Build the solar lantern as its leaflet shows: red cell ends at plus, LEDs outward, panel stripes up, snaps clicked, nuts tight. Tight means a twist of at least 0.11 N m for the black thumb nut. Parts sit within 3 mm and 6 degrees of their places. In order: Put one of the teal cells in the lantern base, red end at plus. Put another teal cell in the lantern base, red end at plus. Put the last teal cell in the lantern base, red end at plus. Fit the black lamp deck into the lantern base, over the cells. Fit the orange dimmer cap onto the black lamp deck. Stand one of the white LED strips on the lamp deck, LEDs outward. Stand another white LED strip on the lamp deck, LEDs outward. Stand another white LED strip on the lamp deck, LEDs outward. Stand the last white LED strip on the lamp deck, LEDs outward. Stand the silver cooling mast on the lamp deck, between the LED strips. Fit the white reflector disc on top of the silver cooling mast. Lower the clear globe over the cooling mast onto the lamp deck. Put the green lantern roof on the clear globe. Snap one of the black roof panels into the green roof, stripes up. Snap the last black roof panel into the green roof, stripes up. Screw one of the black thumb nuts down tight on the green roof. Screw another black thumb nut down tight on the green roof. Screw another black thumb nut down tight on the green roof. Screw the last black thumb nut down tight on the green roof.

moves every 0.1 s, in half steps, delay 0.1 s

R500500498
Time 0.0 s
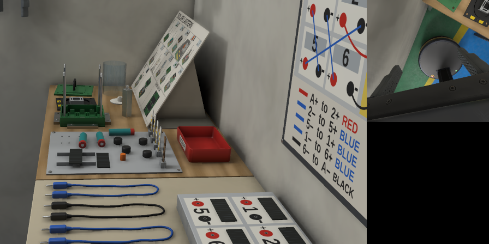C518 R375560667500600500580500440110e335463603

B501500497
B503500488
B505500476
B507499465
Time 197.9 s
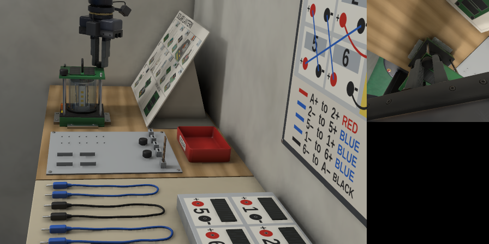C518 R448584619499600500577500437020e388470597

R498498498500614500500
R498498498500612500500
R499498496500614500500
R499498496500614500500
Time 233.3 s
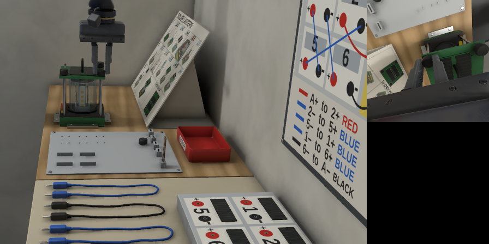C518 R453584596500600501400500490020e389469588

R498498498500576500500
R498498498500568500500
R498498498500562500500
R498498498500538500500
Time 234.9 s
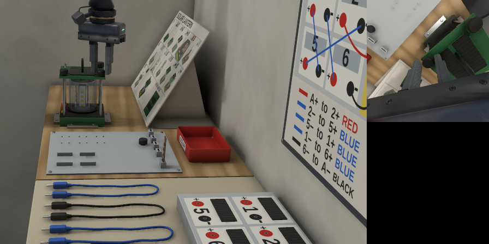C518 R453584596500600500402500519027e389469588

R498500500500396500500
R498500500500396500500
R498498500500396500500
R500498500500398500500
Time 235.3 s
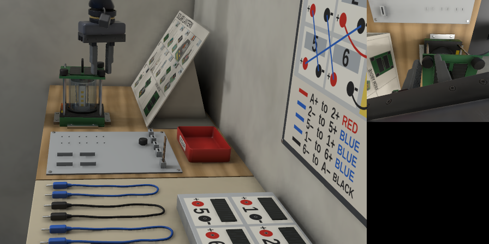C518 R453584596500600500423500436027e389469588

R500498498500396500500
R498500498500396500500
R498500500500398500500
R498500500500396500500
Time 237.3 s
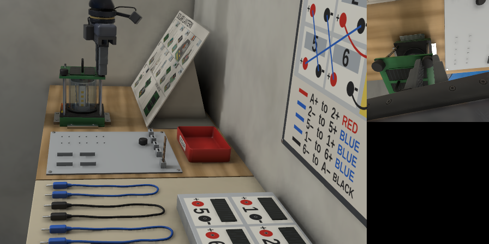C518 R453584596500600500537500407020e389469588

R498498498500528500500
R500498498500552500500
R500498498500538500500
hold
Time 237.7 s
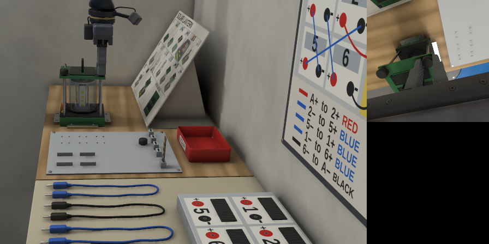C518 R453584596499600500514500401020e389469588

R500498498500504498500
hold
hold
R500498498500500500510
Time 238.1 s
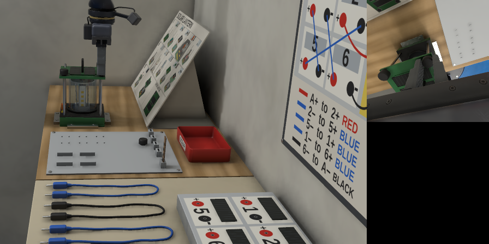C518 R453584596500600500513500401020e389469588

R498498498500500500509
hold
hold
R500500500
hold
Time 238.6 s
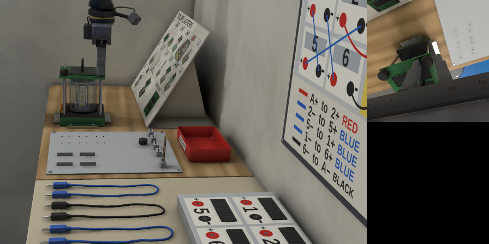C518 R453584596500600500513500401029e389469588

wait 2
R500474498
R505456493500502500505
R525470469500504500500
R549504445500506500500
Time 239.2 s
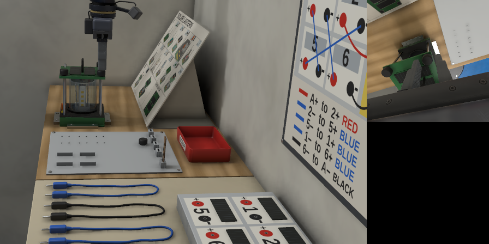C518 R453579596500600500512500401029e387468587

R565534431500508500500
R568552427500508500500
R566558427498508500500
R563558429498508500500
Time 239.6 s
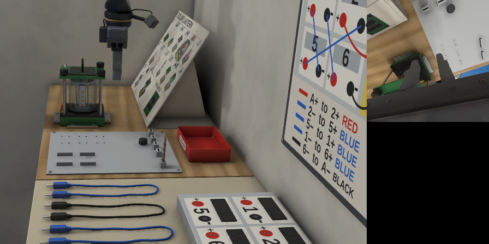C518 R468586580499600501506501400034e402478581

R563562433500508498500
R558566438500508498500
R544572452
R527576470498502498500
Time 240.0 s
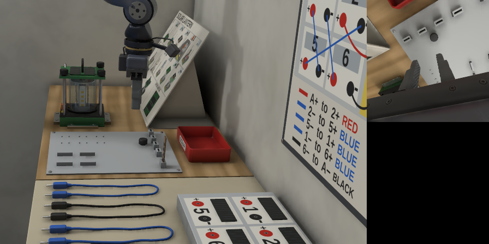C518 R480598568499600501501501400034e413488575

R512564486498502498500
R505544495
R500520500
R498506500500500500500
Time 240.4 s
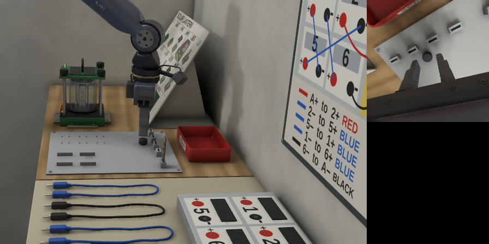C518 R484612563500600500500500400034e421497572

hold
hold
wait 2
R498498502
hold
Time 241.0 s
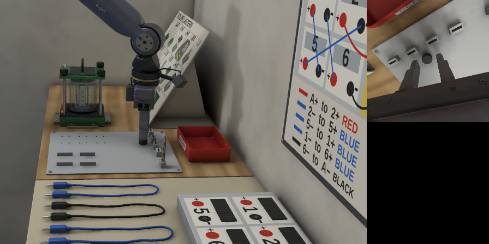C518 R484613564500600500500500400034e421498572

hold
hold
R498506500500508500496
R498516502500516500500
R498522502500512500500
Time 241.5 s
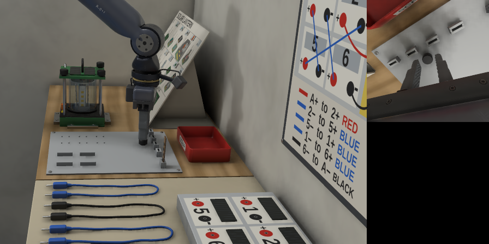C518 R483614564500600500494500400030e422498572

R498520500
hold
hold
R498498500500500500470
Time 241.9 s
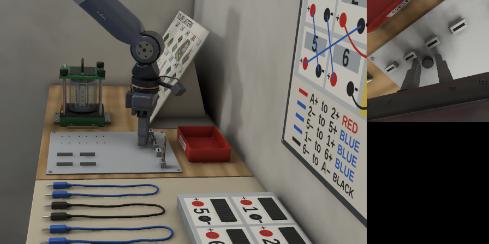C518 R483617564500600500492500400030e423500572

hold
hold
hold
hold
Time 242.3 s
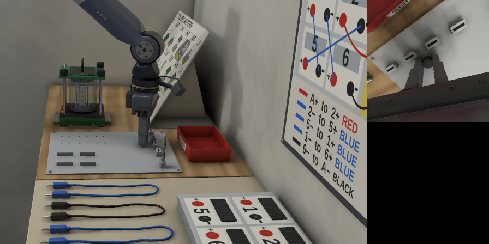C518 R483617564499600500492500400020e423500572

hold
R498472502500498498500
R493442505500490498500
R477416519500466500500
R460410534500440502500
R447418545500420502500
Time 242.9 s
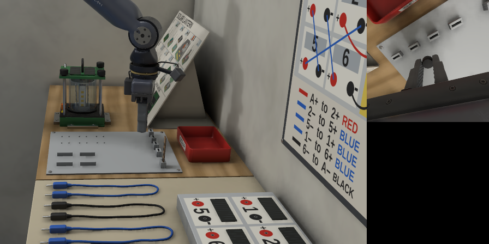C518 R482607566500600500504500400020e417493574

R440434550500408500500
R437442553500402500500
R437444553500402502500
R438444551500402502500
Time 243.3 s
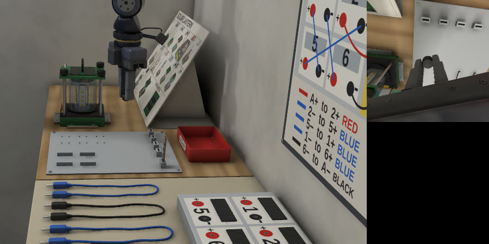C518 R470591576501600500564499423020e404479580

R440444552500404502500
R438444551500404500500
R438446551500404500500
R440446552500404502500
